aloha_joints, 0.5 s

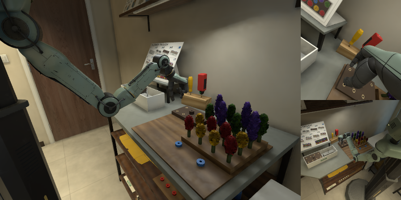R joints 47 30 94 3 -88 -4, 548 -465 108, 0 1 -100, 74 -67 -1, 27, tips 20 24 149, 20 88 150, 8 52 89, -13 48 79. Torso joints 613. Base. Camera -368 -574 446, 89 27 -35, 26 -96 -8
[0.828, 0.528, 1.649, 0.055, -1.539, -0.071, 0.24, 0.020, 0.024, 0.149, 0.020, 0.088, 0.150, 0.008, 0.052, 0.089, -0.013, 0.048, 0.079, 0.613, 0.000, 0.000, 0.000]

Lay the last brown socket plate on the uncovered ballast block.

[1.005, 0.567, 1.497, 0.152, -1.435, -0.230, 0.23, 0.020, 0.023, 0.149, 0.019, 0.088, 0.150, 0.007, 0.053, 0.089, -0.013, 0.048, 0.079, 0.613, 0.000, 0.000, 0.000]
